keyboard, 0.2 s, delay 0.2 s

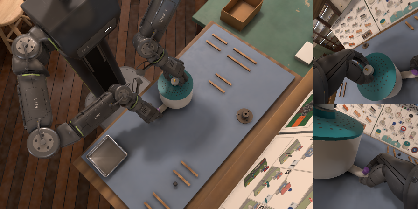R -104 1026 376, 24 94 25, 72 0 -69, 9, tips 13 24 104, 13 55 105, 6 37 53, -9 36 47, -18 35 42. L -29 903 452, 0 100 0, -94 0 34, 31, tips 13 -17 104, 20 -61 105, 6 -61 105, -8 -34 55, -18 -33 50. Base. Camera 1904, -10 92 37, 99 11 0

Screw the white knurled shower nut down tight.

R> x9 L> d1 s1 e1 x8 thumb 0 3 0 index 0 3 0 middle 0 3 0
